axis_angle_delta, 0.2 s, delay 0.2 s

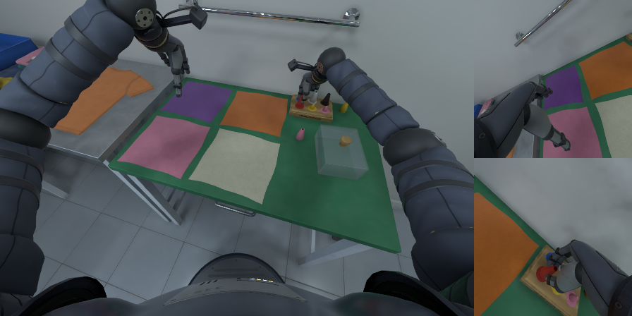R 748 -282 827, 0 0 -100, 99 -16 0, 14, tips 14 32 124, 23 61 125, 6 60 125, -10 43 56, -22 42 51. L 600 146 994, 0 0 -100, -100 0 0, 96, tips 15 12 123, 21 -106 124, 4 -106 125, -13 -107 122, -28 -104 102. Base. Head -1 54. Camera 123 -1 1270, 59 -1 -81, -2 -100 0

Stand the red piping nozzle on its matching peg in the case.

right position: 0.0 0.1 -0.8; gripper: 0.0; thumb: 0.1 1.1 -0.3; index: -0.1 -0.5 -0.2; middle: 0.0 -0.4 -0.2; ring: 0.0 0.0 0.0; little: 0.0 0.0 0.0
left position: 0.0 0.0 0.0
base: 0.0 0.0 0.0
